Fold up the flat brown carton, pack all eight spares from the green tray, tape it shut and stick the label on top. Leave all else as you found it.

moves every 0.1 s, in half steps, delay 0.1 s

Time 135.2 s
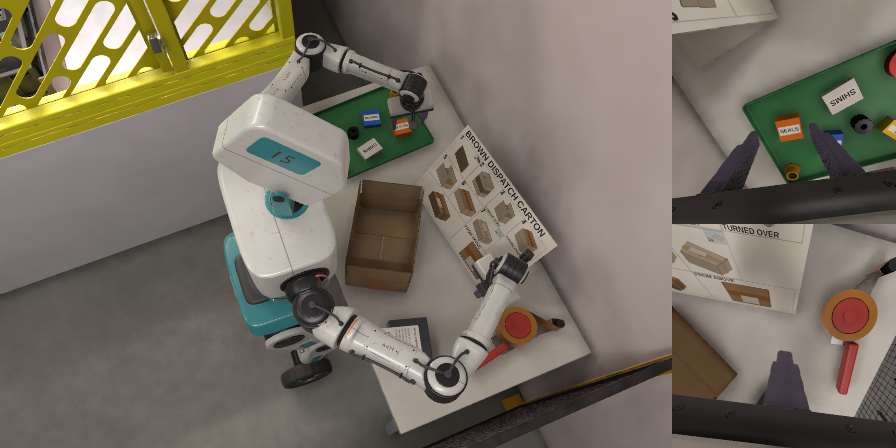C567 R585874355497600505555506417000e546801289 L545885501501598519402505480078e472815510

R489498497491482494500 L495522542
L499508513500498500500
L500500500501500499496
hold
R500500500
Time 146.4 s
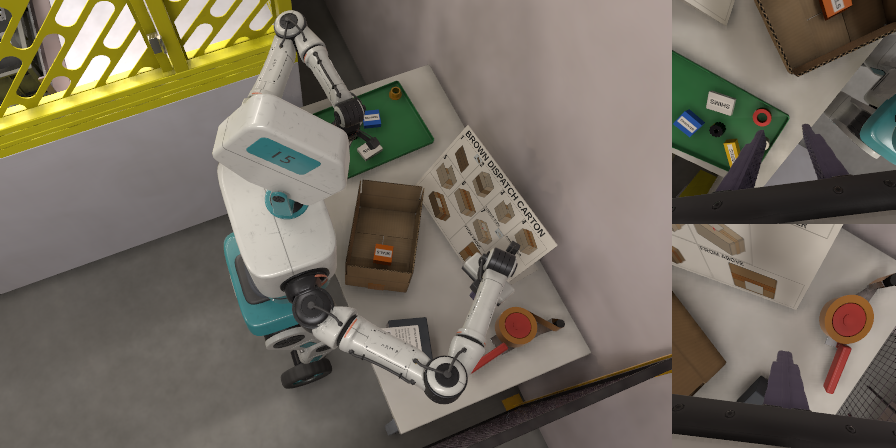C567 R583874354500600500564500423000e546801289 L490866456491599504462501407056e456799516

L472540548500462500496
L474540547500464500500
L475542548500464497500
L472542548500464497500
L472540548501464499496
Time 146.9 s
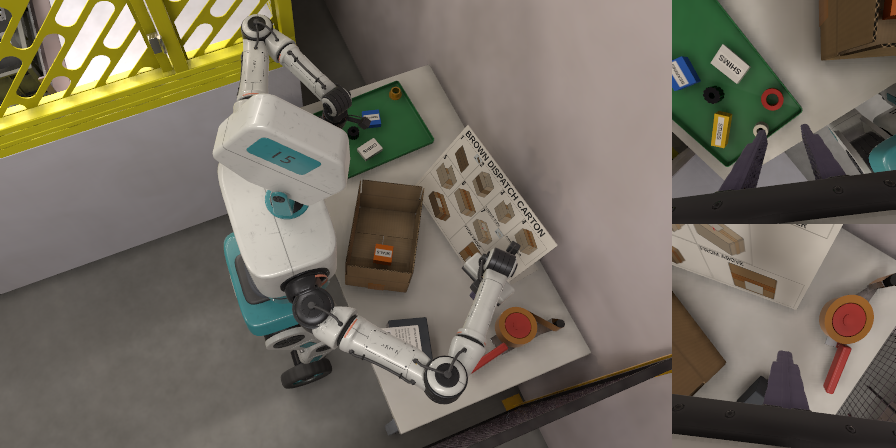C567 R583874354500600500564500423000e546801289 L482878469491600500498500400052e431806518

L474540550501464499500
L475540548501464499500
L472542548500464497500
L475538546500466497500
L485522527501480499500
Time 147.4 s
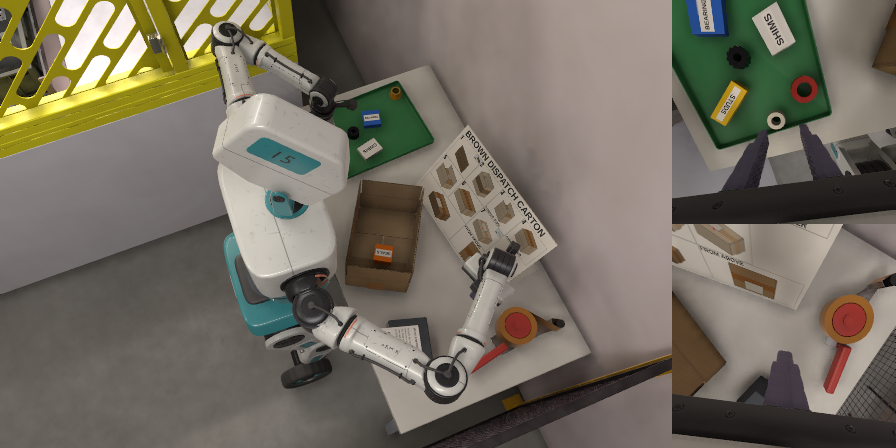C567 R583874354500600500564500423000e546801289 L475889483493600497532500405048e412807514

L497506509501494499503
L500500500
hold
L500500500500500500495
hold
hold
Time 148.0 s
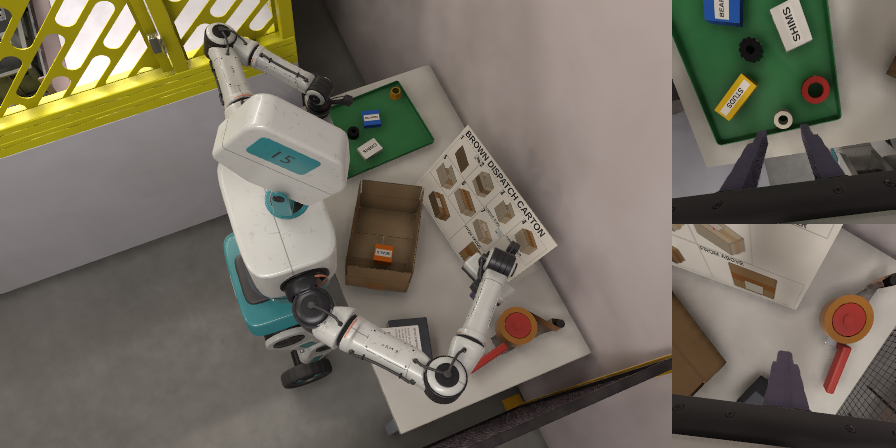C567 R583874354500600500564500423000e546801289 L474890484494600497535500406051e410807513

L500536500500500500505
L499570501
L499570501
L500554500500500500500
L500546500
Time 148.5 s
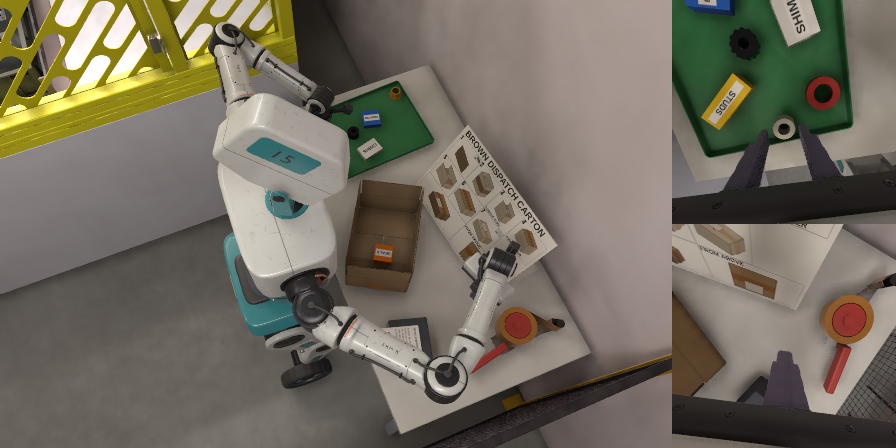C567 R583874354500600500564500423000e546801289 L474904484493600497535500406046e416808515

L500542500
L500526500
hold
hold
L500498500500500500460
L500500500500500500460
